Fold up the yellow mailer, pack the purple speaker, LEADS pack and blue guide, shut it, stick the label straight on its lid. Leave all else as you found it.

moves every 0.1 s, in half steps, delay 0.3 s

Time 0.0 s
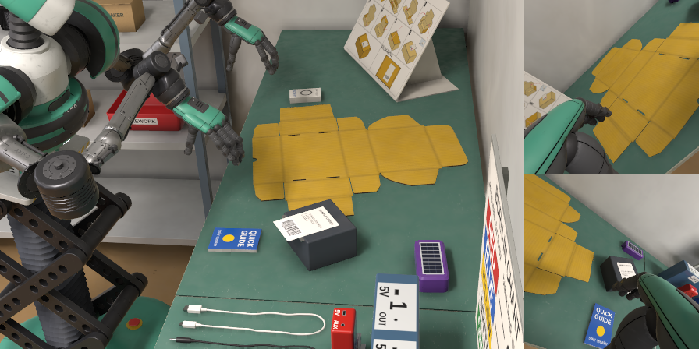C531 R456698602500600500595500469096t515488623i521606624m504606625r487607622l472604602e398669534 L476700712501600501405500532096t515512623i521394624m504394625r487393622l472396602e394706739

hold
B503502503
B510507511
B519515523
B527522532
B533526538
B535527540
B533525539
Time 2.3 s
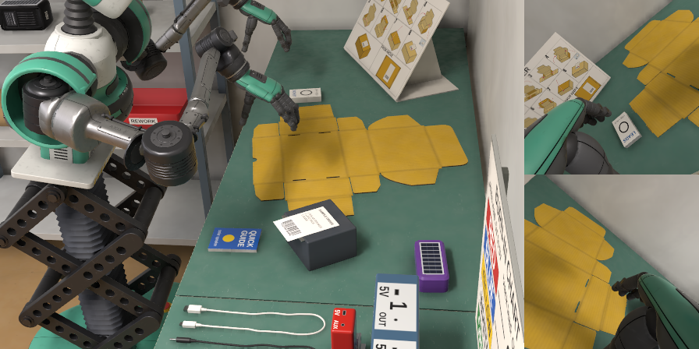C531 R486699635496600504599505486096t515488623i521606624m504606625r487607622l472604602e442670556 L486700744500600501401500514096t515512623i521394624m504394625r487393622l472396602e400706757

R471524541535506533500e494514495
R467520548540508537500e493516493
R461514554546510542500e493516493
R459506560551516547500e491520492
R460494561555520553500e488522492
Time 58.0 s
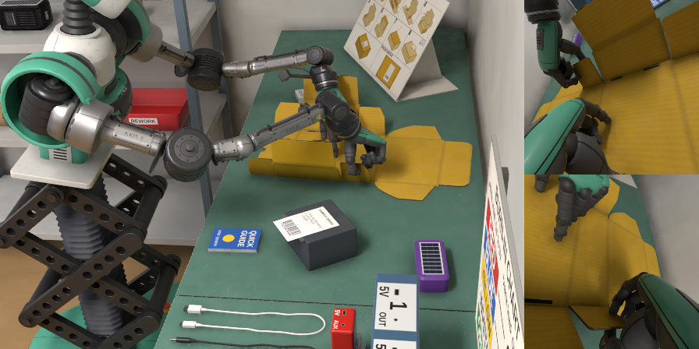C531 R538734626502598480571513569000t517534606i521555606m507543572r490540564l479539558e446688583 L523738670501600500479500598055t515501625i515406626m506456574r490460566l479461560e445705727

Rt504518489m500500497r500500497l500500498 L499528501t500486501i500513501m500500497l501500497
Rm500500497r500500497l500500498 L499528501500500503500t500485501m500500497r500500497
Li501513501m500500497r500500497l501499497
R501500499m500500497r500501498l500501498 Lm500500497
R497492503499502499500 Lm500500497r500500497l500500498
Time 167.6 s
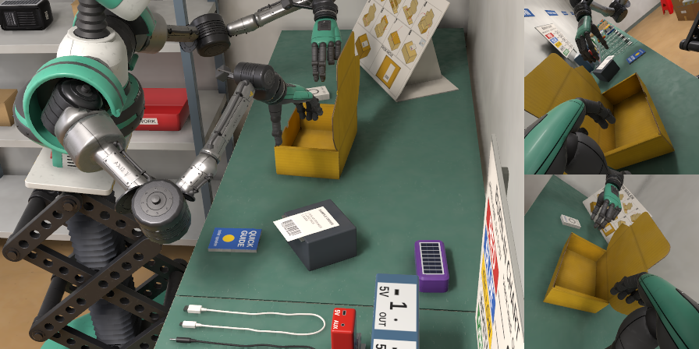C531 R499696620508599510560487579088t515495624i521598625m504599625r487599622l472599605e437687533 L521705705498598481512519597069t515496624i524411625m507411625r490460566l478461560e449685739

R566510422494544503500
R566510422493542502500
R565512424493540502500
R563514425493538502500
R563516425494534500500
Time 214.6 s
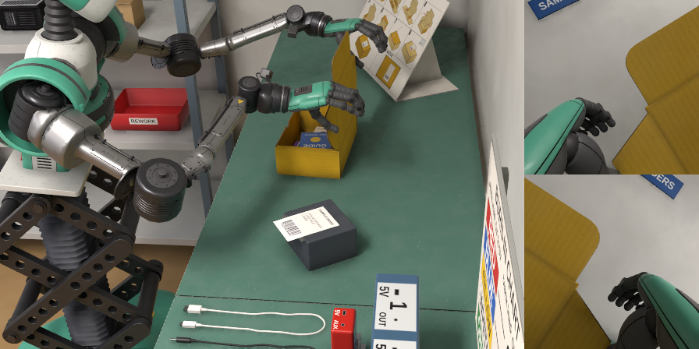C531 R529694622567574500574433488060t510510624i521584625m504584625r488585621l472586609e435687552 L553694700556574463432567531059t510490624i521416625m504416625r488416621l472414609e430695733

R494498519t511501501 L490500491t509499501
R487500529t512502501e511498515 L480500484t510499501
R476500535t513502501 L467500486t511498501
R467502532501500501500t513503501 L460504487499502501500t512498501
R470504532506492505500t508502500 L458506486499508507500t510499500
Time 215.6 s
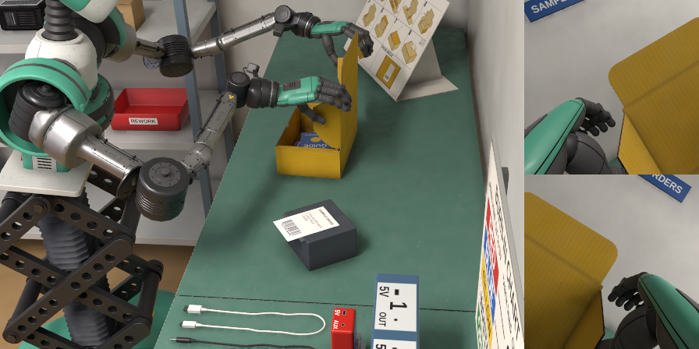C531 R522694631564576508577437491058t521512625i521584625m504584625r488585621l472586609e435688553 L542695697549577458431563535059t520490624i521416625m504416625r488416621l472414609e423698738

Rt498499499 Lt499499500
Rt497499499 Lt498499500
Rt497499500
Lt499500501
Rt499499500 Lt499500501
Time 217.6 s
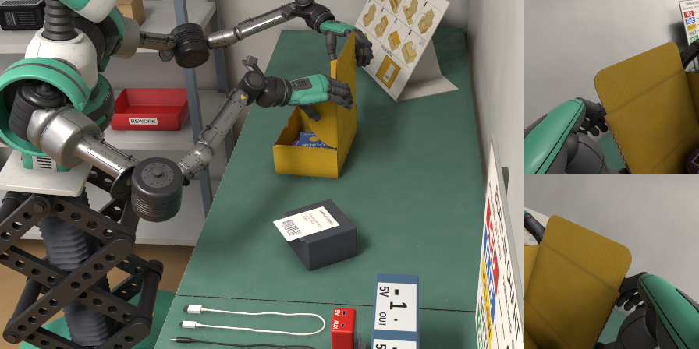C531 R522695639541582540588452509060t513509624i520584625m504584625r488585621l472586609e434684548 L538696690510582444434547558061t514492624i521416625m504416625r488416621l472414609e438686729

R479508514504492504500t502503500 L476510497500508506500i501500500
R480508506t501507500i500497500m500499500r500494500l500494500 L479510505t503495500
Rt500501500i499500500r500499500l501500500
Ri500501500r500501500l500501500 Lt503498500
hold
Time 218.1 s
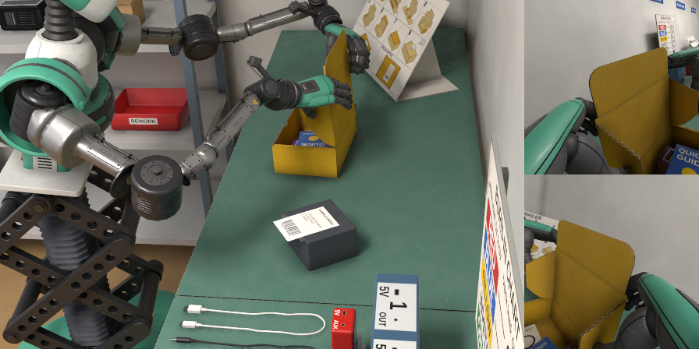C531 R519697644529581551589458518059t515510624i521583625m504584625r488583621l472585609e434683547 L534698688494581442438542566058t516489624i521416625m504416625r488416621l472414609e442681726

hold
Rt503500500m500501500 Lt502499500
R496500502 L497500500i499500500
R487504505 L489504503
R478510509 L479510508t501499501
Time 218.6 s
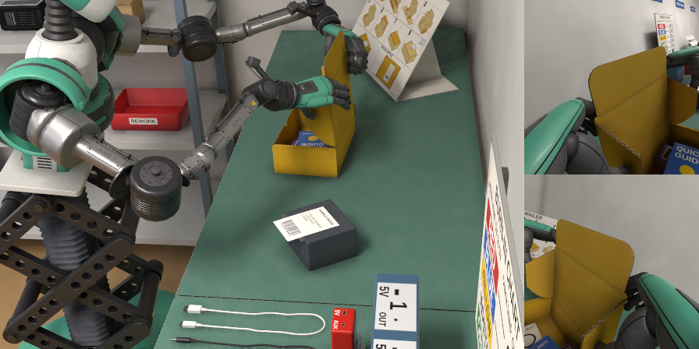C531 R519697644529581551589458518059t513510624i521584625m504583625r488584621l472586609e434683547 L533698688493581442438542566058t516489624i521416625m504416625r488416621l472414609e442681726

R471514514t503500500 L471514511
R468514514t504499501 L468514514t501500501i501500500
R469518513 L471516511
R474520511 L472518510t501501500
R475522510 L475522507t500499499i500502500m500501500r500504500l500504500e473520524
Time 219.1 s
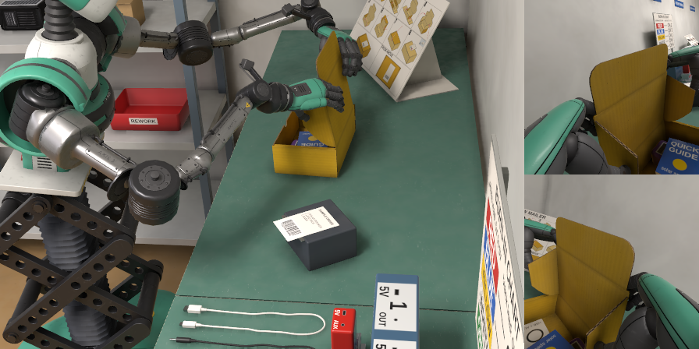C531 R514700646529581551589458518060t514510624i521584625m504584625r488584621l472586609e432686547 L529700690494581442438542566058t515489625i521415625m504416625r488416621l472414609e437687730

R476520508i499499500 L475522507t500494499i499504500m500502500r500505500l500505500
R483514506t503501500i499498500 L482516505t501490499i499508500m500503500
R492504503 Lt502493500i500506500m500502500
Rt502502499i500497500 Lt502497500i500507500m500502500r500503500l500502500
Lt502500500i500506500m500501500
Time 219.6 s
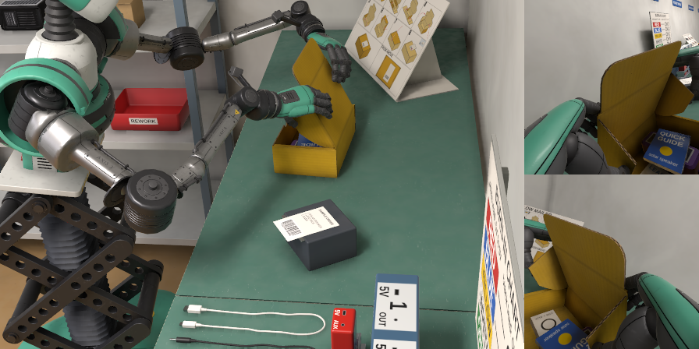C531 R509704648529581551589458517062t516508625i521586625m504584625r488584621l472586609e430689546 L523705692494581442438542566057t514488624i521414625m504417625r488419621l472418609e432691735

Lt501502500i500505500
Rt501503500i500497500 Li500504500
Lt502502500
Ri501497500 Lm500499500
R499498501 Lt501501500
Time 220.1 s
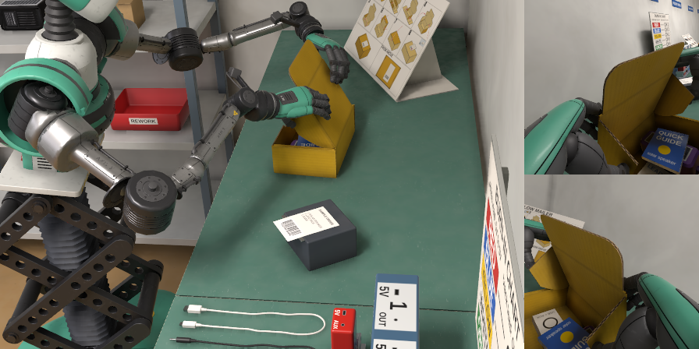C531 R508704648529581551589458518061t516509624i521585625m504584625r488584621l472586609e430690546 L523705692494581442438543566054t515486624i521415625m504419625r488423621l472420609e431692735

Ri501496500 Lt501501500i500503500
Rt500503500
hold
Rt500504500i500497500
R490506505e500496497 L492504503503500500500
R475518510497498503500e497502497 L475516510504502501500
R465524511495494506500i499497500e497500497 L467524516509504502500
R469522507491492513500 L472522515514508505500t501500500
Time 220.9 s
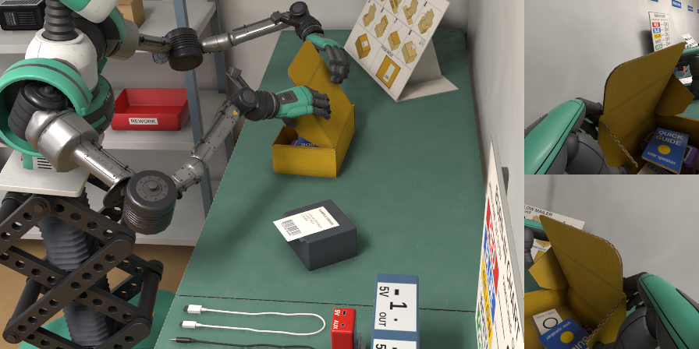C531 R508704648529581551589458517060t515509624i521584625m504584625r488584621l472586609e430690546 L523705692494581442438542566056t515488624i521415625m504418625r488423621l472420609e431692735

R480514501487490518500t502502501 L485514513519512506500
R487512496485488519500 L491512510521512506500
R487516496485488519500i500497500 L491516510523512508500
R484526496485488519500t502501500 L488526513523512508500t500501500i500501500m500499500r500492500l501496500
R486522495486490515500t500499500 L485520513519508506500r500491500
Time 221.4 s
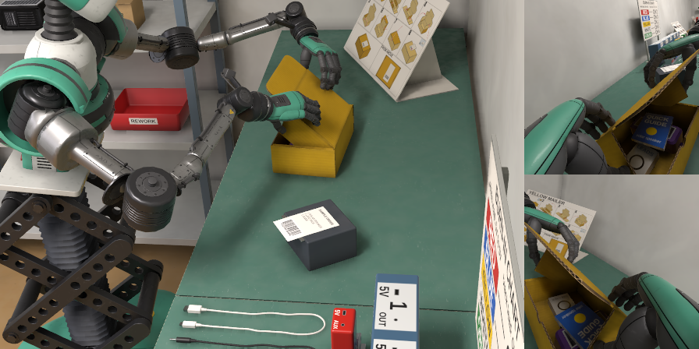C531 R501709649516588545591469527058t514511625i521584625m504584625r488584621l472586609e431686545 L517710696487588453441531575058t515489624i521416625m504417625r488422622l472420609e429691738

R498496487t499498499 L486488509514500502500l500496500
R516478482499496501500t499493499i500505500m500504500r500505500l500505499 L477460501510488498500t500501500r500499500l500497500
R530484482500496497500t499488500i500513500m500509500r500510500l500509498 L460450487510478495500m500503500
R543504485501496496500t500484500i500517500m500514500r500513500l500513496 L438458473513470495500
R551520489500496494500t500483499i500518499m500517500r500513500l500513494 L422464461515464492500
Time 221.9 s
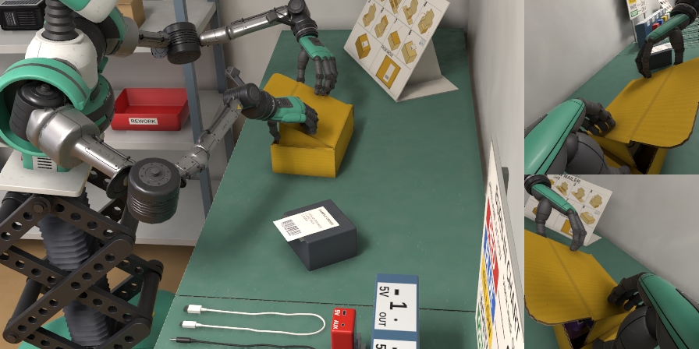C531 R499712647505592539592480535057t516511625i521582625m504585625r488584621l472586609e433683546 L514711699483593467444518581059t515490624i521417625m504414625r488414622l473416609e430689739

R558530491500494494500t500487498i500512499m500513500r500513500 L412468454517460491500
R559534489500494494500i500506499r500509500 L407470450517460491500m500501500
R559534489501496496500l499504498e512500522 L406472449515460492500i499500500
R559534489500496494500t500499500 L407472450515458492500
R548528492500496494500 L423476459512466492500
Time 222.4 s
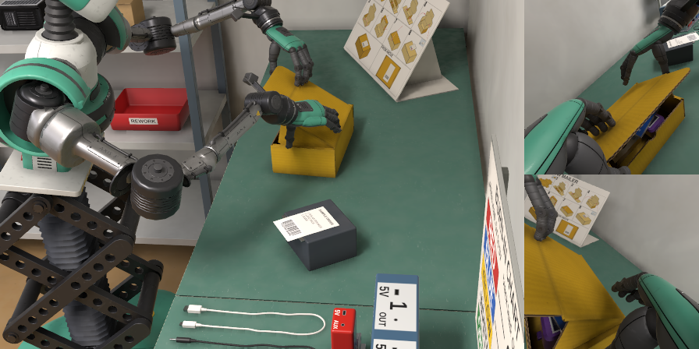C531 R511715644506592539589477540096t515489623i521605624m504605625r488604622l473601604e434682547 L497702692499597475423515562059t515490624i521416625m504415625r488415622l473414609e411688754

R527516495 L458486478507482495500
L487496493501494501500m501502500
Li501500500
Lm501503499
L499500499m500501500
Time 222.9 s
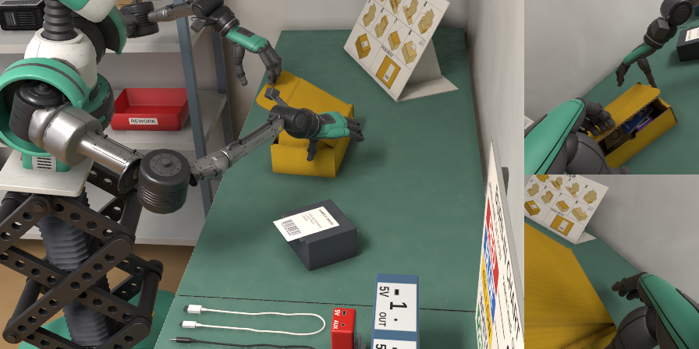C531 R522722642508592539587475542096t515487623i521605624m504606625r488607622l472605602e437683553 L481696684511598486410516541059t515490624i520416625m504415625r488415622l473414609e400678762

Lt513494501i500492500m500497501
Lt539474496i501476496m499486503r499491500l499497499
Lt553450480i503458486m500461498r498474498l495487495
Lt542432462i505455478m500443483r496455487l491477489
Lt505429454i504465477m500454481r496453479l490471482
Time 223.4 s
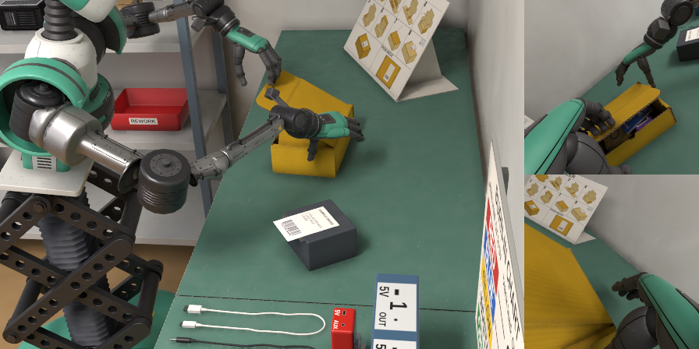C531 R522722642508592539587475542096t515487623i521605624m504606625r488607622l472605602e437683553 L481696684510598485410515541060t530484625i521407625m504411627r488414622l473414609e400679762

Lt486451467m500471480r497472484l492476481
Lt487477484i501494494m500488489l496487488
Lt492495498i501501501m500501500r500500499
Lt496506508i502509509m500546521r501522513l500506505
Lt489514515i502521517m501596505r504575511l505541518
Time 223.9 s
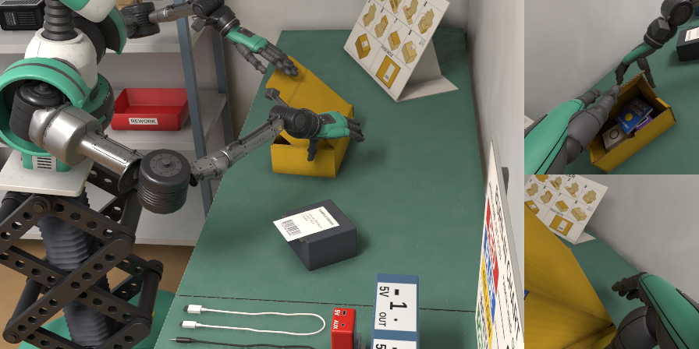C531 R522722642508592539587475542096t515488623i521605624m504606625r488607622l472605602e437683553 L481696684510598485410515541030t562400577i526358599m504352607r483361604l461381589e400679762

Lt481519516i502522516m501601459r507598474l514577499
Lt477516511m501565439r506574442l516574465
Lt484510506i500511506r503530449l506544451
Lt493505501i500509504l505510466
Lt499503501i500509504m500500496r500500494l504499489
